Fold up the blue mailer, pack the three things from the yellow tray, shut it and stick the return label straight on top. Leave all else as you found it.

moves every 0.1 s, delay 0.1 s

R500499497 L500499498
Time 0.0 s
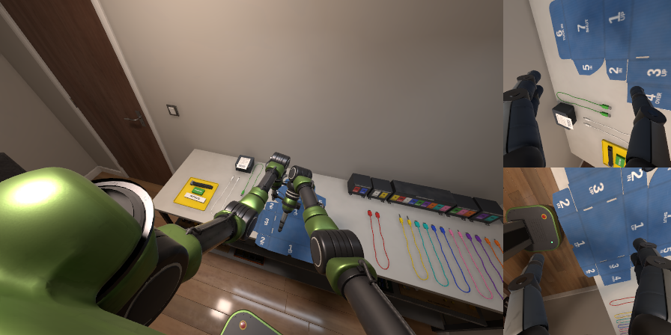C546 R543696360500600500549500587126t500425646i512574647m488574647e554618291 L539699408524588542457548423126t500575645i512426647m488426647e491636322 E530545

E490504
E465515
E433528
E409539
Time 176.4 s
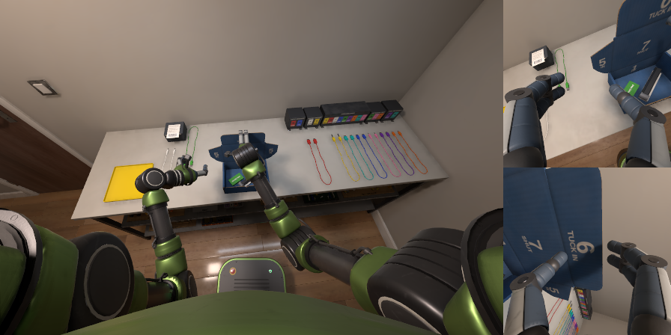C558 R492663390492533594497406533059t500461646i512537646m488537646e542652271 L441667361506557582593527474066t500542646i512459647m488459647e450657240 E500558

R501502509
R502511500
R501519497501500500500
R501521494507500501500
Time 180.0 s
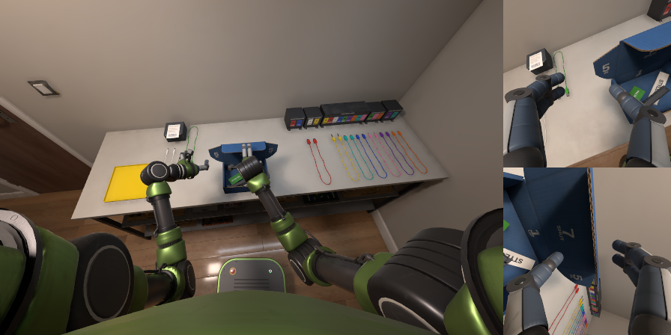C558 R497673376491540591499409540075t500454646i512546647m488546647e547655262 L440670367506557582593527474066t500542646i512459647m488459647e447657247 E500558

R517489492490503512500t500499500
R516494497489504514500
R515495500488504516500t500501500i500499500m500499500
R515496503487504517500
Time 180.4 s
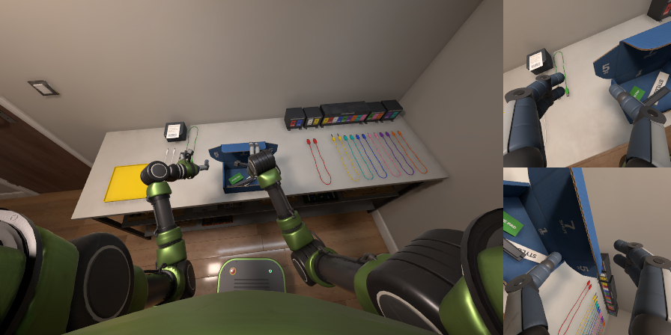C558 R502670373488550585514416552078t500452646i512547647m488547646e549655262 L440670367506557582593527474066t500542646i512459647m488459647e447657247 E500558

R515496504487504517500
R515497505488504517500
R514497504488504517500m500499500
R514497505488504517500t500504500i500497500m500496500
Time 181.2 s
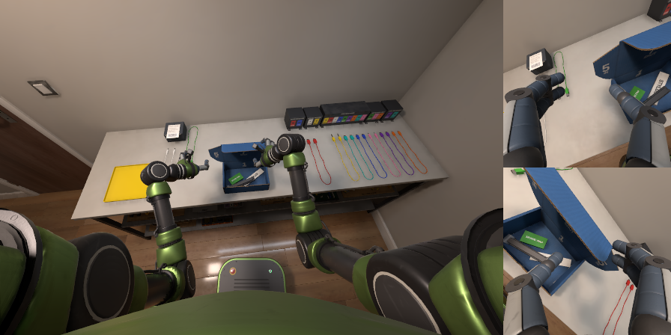C558 R512668377470567568550450571072t500455645i512544646m488544646e552653271 L440670367506557582593527474066t500542646i512459647m488459647e446657247 E500558

R515498504488504517500m500499500 L502499500499501500500
R515497505487504517500t500501500m500499500 L507498503496503495500
R514498505487504517500t500500499m500500499 L512497506493506489500
R514498505487504517500t500503499i500497500m500498500 L516496509491508484500
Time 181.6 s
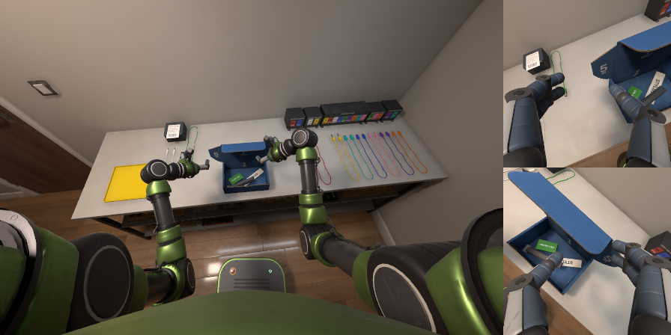C558 R517668379459569559562473574072t500455646i512544646m488544647e555652276 L441670368510559580593523471066t500542646i512459647m488459647e446657249 E500558

R515498505488504517500t500500499i500499500m500499500 L518495510490509483500
R515498505488504517500t500501500 L518495510490510483500
R514498505488504517500m500499500 L518495509490510483500
R513499505488504517500 L518495510490510483500
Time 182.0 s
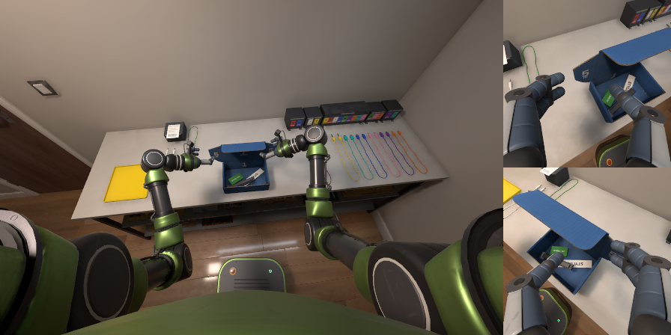C558 R522667380447568551568499573069t500456645i512542646m488543647e559650280 L448668371532564570591500459066t500542646i512459647m488459647e442656259 E500558

R513499507488504516500t500502500i500499500 L518495511490509483500
R512500510489504515500t500501500 L516497514491508485500
R510501514490504513500 L514499518492507487500
R505504523493503510500 L511503527495505490500
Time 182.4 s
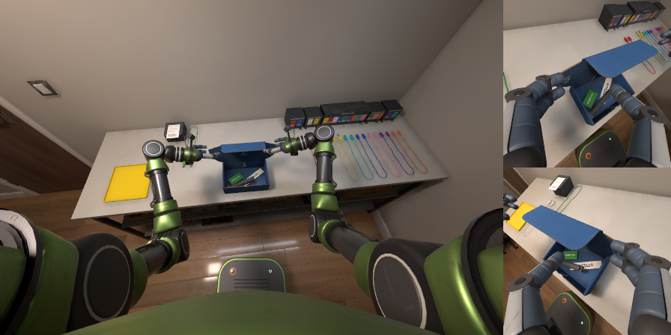C558 R526667383436563544570523568068t500457645i512542646m488542647e563648285 L455667376551563558584476451066t500542646i512459647m488459647e438653270 E500558

R499507532496502507500 L508506535497503494500
R494510541498501503500 L504510543498502497500
R492511542 L502511545
R494507530 L501507532500500500500
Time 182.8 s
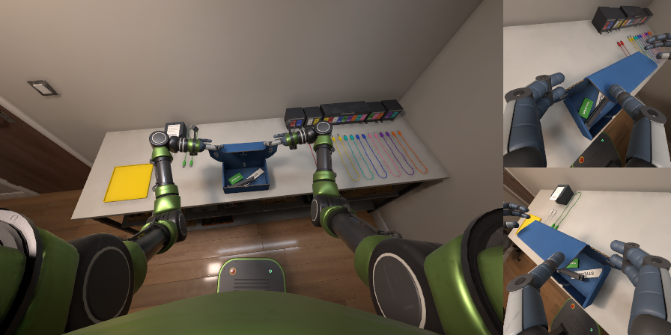C558 R525670396432561542569533565068t500457645i512542646m488542647e564642296 L457670389559561553580468449066t500542646i512459647m488459647e435648283 E500558

R497503513 L500503514
hold
hold
hold
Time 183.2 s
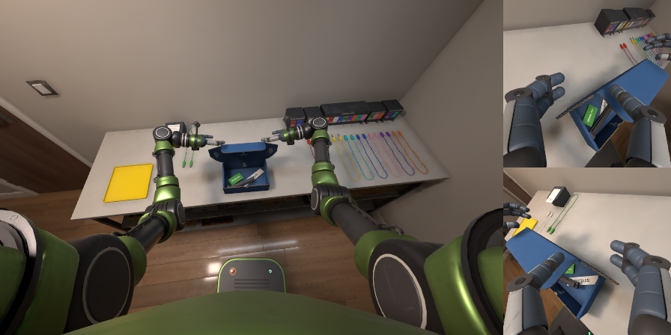C558 R524672401432561542569533565068t500457645i512542646m488542647e564636303 L457672395559561553580468449066t500542646i512459647m488459647e434643290 E500558

hold
hold
R499500501 L500500501
L500500501
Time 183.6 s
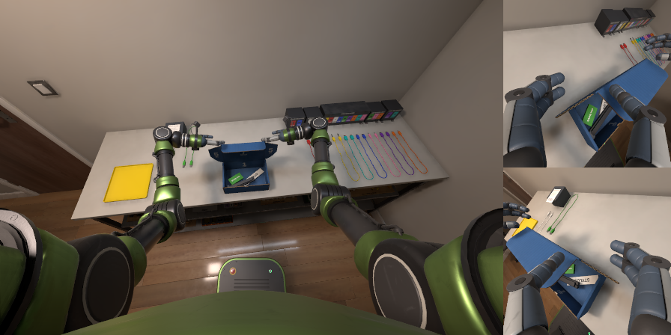C558 R524672401433561542569532565068t500457645i512542646m488542647e564636303 L457672395559561553580468449066t500542646i512459647m488459647e434643291 E500558

hold
hold
hold
hold
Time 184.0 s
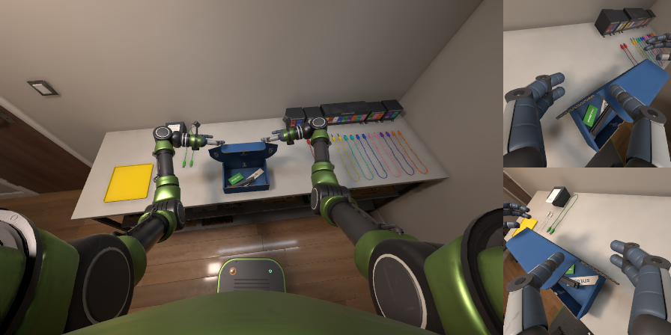C558 R524672401433561542569532565068t500457645i512542646m488542647e564636303 L457672395559561553580468449066t500542646i512459647m488459647e434643291 E500558

hold
L499496492506500505500
L498493484512500509500t500499500i500501500m500501500
R500499499 L497491478517500513500t500496499i500503499m500503499
L497490477518501513500t500498500i500502500m500502500
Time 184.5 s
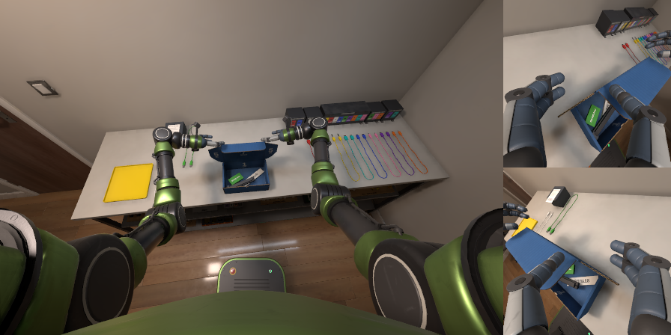C558 R524672401433561542569532565068t500457645i512542646m488542647e564636303 L457671393555561557581475447066t500542646i512459647m488459647e435645287 E500558

L497490477518501514500t500497500i500503500m500503500
L497491478518501513500t500499500i500501500m500501500
L497491479517501513500t500501500
L497492479517501513500t500499500
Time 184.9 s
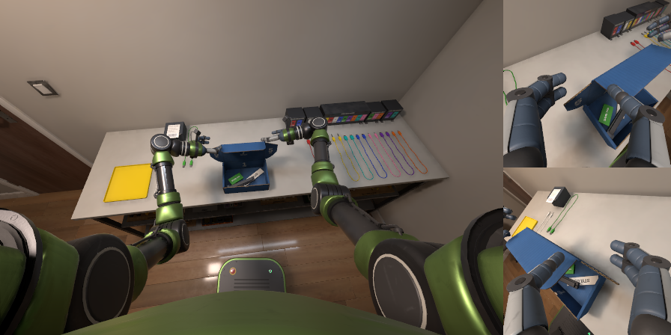C558 R524672402433561542569532565068t500457645i512542646m488542647e564636304 L455668386546555570583502444060t500539646i512462647m488462647e438651275 E500558

L498492480517502514500t500499500
L499492480517502514500t500499500
L500492482516503515500t500496500i500503500m500503500
L501493484515503515500t500499500i500501500m500501500
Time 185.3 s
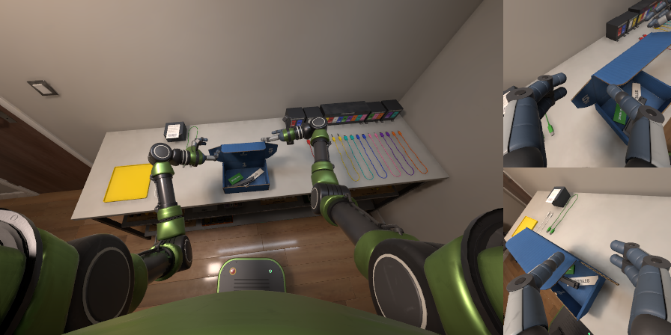C558 R524672402433561542569532565068t500457645i512542646m488542647e564636304 L454665379539547580579528445059t500539645i512462646m488462646e442655263 E500558

L502494486515504515500t500496500i500503500m500503500
L503494487515505515500t500499500i500501500m500501500
L505494488514506516500
L506495489513506516500t500499500
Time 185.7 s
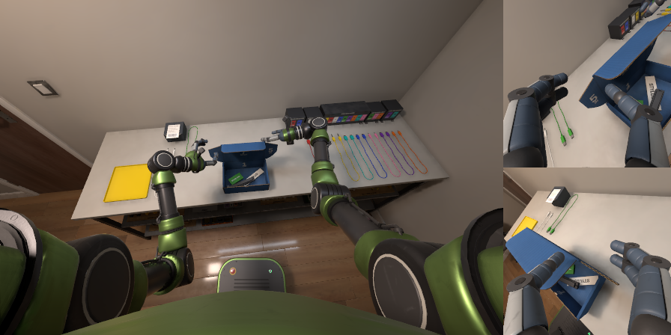C558 R524672402433561542569532565068t500457645i512542646m488542647e564636304 L455662375534538586569552450054t500535646i512464647m488464647e444656255 E500558

L506496491513507516500t500499500i500502500m500502500
L507496492512507517500i500501500m500501500
L508496493512508517500t500496500i500503500m500503500
L508497494511508517500t500499500
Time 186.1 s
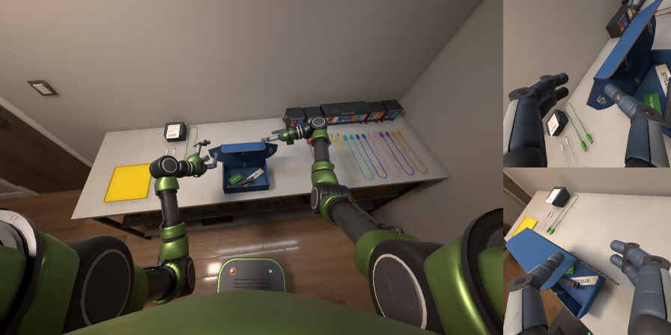C558 R524672402433561542569532565068t500457645i512542646m488542647e564636304 L457661371535530589550574455052t500535646i512465647m488465647e446657248 E500558

L508498494511509517500t500496500i500503500m500503500
L509498494510509517500t500499500
L509498495510509517500
L510499496510510517500
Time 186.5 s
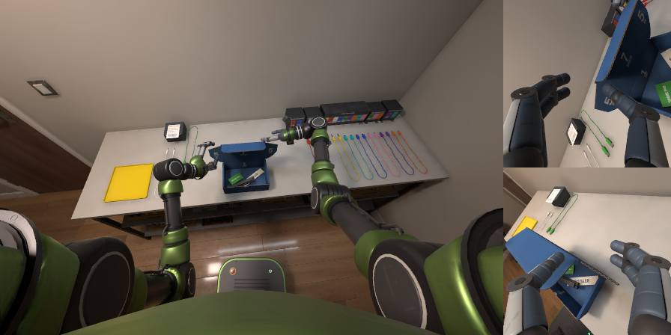C558 R524672402433561542569532565068t500457645i512542646m488542647e564636304 L460660370538527588530587461047t500532646i512468647m488468647e447657246 E500558

L509501496509510517500i500502500m500502500
L510501496509510518500t500499500i500501500m500501500
L509501497508510518500t500496499i500503499m500503499
L510501497508511518500t500498500i500502500m500502500
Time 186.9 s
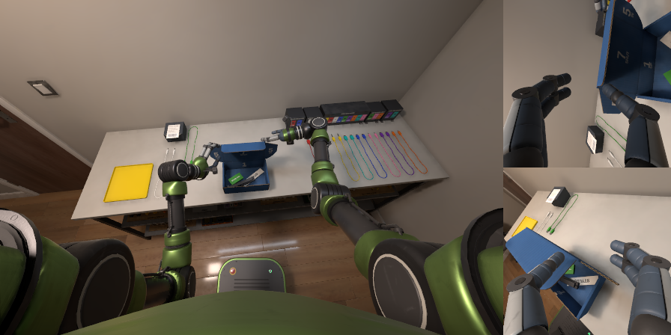C558 R524672402433561542569532565068t500457645i512542646m488542647e564636304 L464660368544525586503596471045t500531646i512469647m488469647e447657244 E500558

L510502498507511517500t500497500i500503500m500503500
L510503498507511517500t500500501
L509504498507511517500t500497500i500502500m500502500
L509505497507511518500t500499500i500500501m500500501
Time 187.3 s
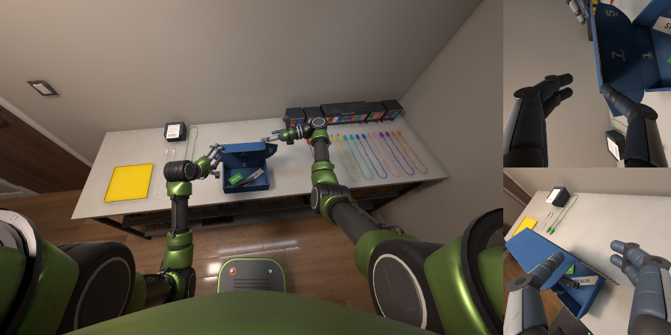C558 R524672402433561542569532565068t500457645i512542646m488542647e564636304 L467661368549528582481596479040t500529646i512472646m488472646e447657244 E500558

L510505497507511518500i500501500m500501500
L509504497506511517500t500501500
L506503498504508511500
hold
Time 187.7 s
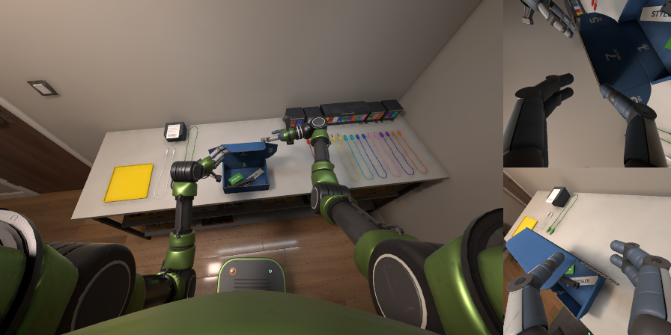C558 R524672402433561542569532565068t500457645i512542646m488542647e564636304 L471663367554533578458590491038t500528646i512472647m488472647e447657244 E500558

L501500499500501502500
hold
hold
L503502498502504506500t500499500
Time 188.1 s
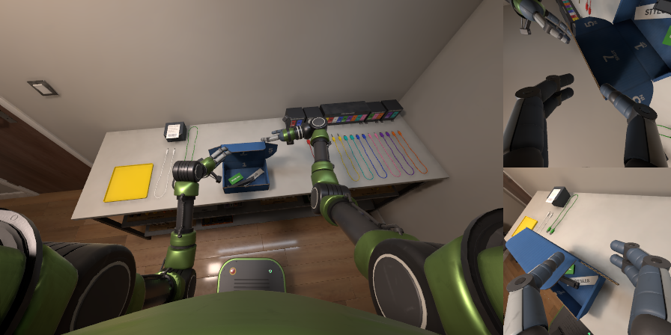C558 R524672402433561542569532565068t500457645i512542646m488542647e564636304 L472664367555535576453588494038t500528646i512473646m488473646e447657244 E500558

L506504498504508512500
L509506497505511516500t500496499i500503500m500503500
L509507498505512518500t500498500i500502500m500502500
L510507498504512518500t500496499i500503499m500503499
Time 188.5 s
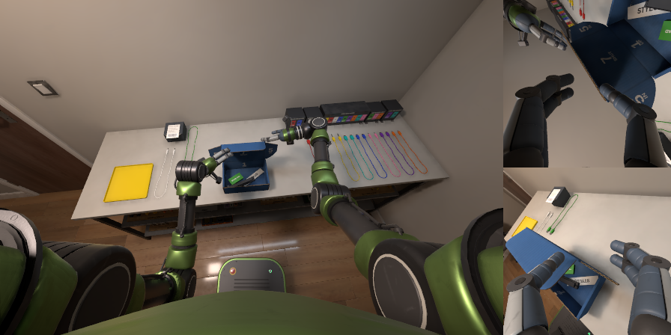C558 R524672402433561542569532565068t500457645i512542646m488542647e564636304 L474665367557539573443582501037t500527645i512473646m488473646e447657244 E500558

L510508498504512518500t500501500i500500501m500500501
L509508497503512518500t500501500i500501500m500501500
L509509497503513518500
L509509497503513518500
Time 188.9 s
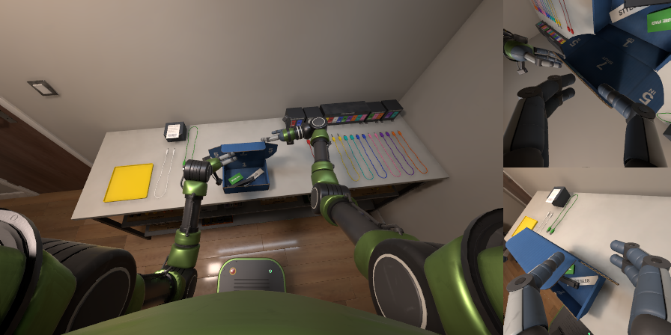C558 R524672402433561542569532565068t500457645i512542646m488542647e564636304 L477668366557548566427567515034t500526645i512475647m488475647e447657245 E500558

L509510497503513518500
L509510497503512518500
L509510498502512518500
L509511498502512518500
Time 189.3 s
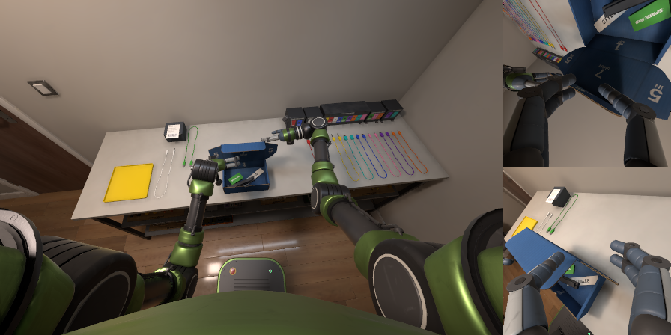C558 R524672402433561542569532565068t500457645i512542646m488542647e564636304 L480672365555559559417548529033t500526645i512475646m488475646e448657246 E500558

L509511498502513518500
L510512498501513518500
L510512498501513518500
L510512499500513518500
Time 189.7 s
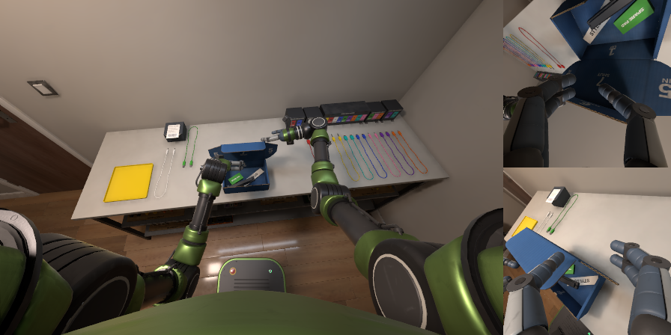C558 R524672402433561542569532565068t500457645i512542646m488542647e564636304 L484677365549570552414528543033t500526645i512475646m488475646e448657248 E500558

L510512499500513518500
L510512500500512518500
L511513499500512518500
L511513500500512518500
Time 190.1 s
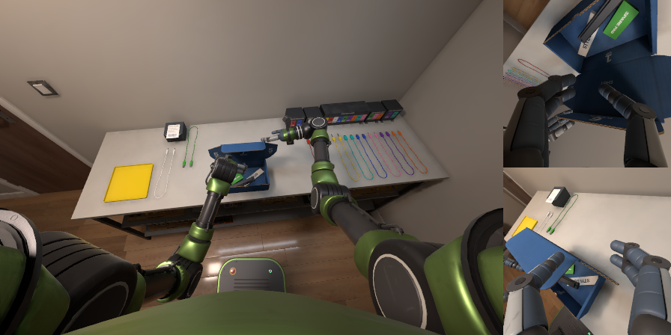C558 R524672402433561542569532565068t500457645i512542646m488542647e564636304 L487682365540580544418509557033t500526645i512475646m488475646e450657251 E500558

L511514500499513517500
L511514501498513517500
L511514501498513518500
L511514502499512518500
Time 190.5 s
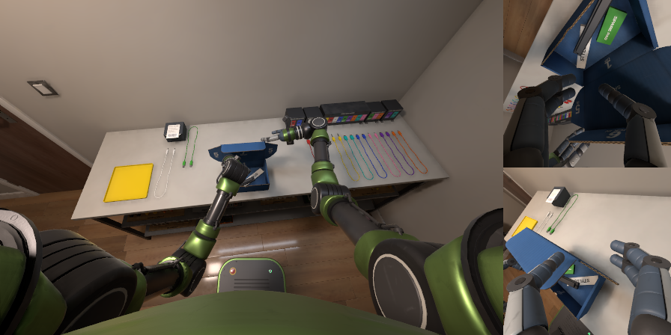C558 R524672402433561542569532565068t500457645i512542646m488542647e564636304 L491687365528588538428493569033t500526645i512475646m488475646e452656255 E500558

L512515501499512518500
L511515501498512518500
L511516501498513517500
L510518503497512516500
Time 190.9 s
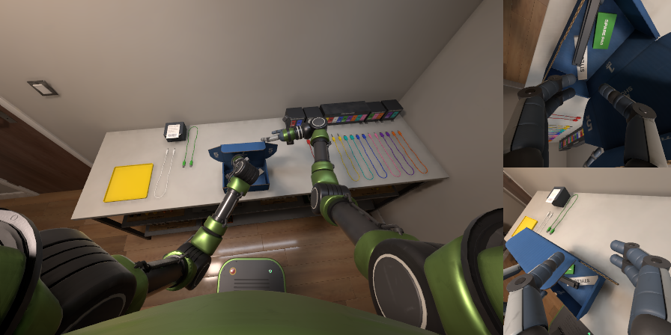C558 R524672402433561542569532565068t500457645i512542646m488542647e564636304 L495693366512594533443480579033t500526645i512475646m488475646e456655259 E500558

L509521504495511513500
L506529507491509508500
L503536509487507501500
L499538510484505496500
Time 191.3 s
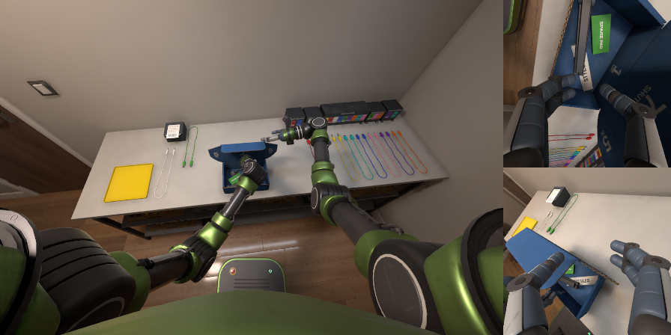C558 R524672402433561542569532565068t500457645i512542646m488542647e564636304 L498701368500597525459477588033t500526645i512475646m488475646e459654264 E500558

L498534508483504494500
L498522504487502495500
hold
hold
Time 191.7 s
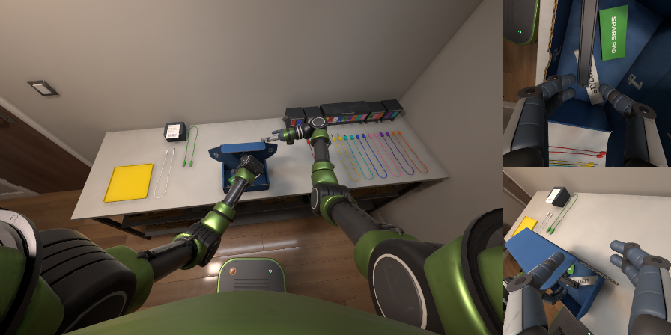C558 R524672402433561542569532565068t500457645i512542646m488542647e564636304 L498714370506600506463496593033t500526645i512475646m488475646e462651273 E500558

hold
hold
hold
hold
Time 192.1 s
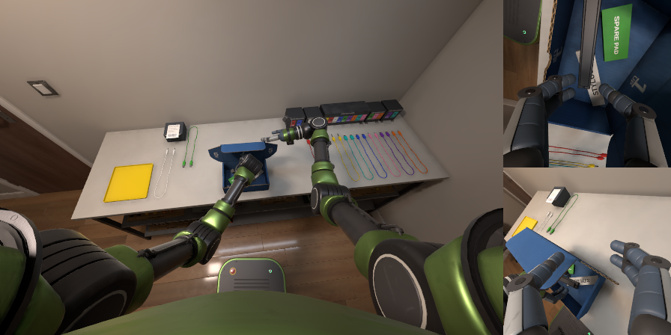C558 R524672402433561542569532565068t500457645i512542646m488542647e564636304 L498714370506600504463498593033t500526645i512475646m488475646e462651274 E500558

hold
L499499498
L499499498
hold
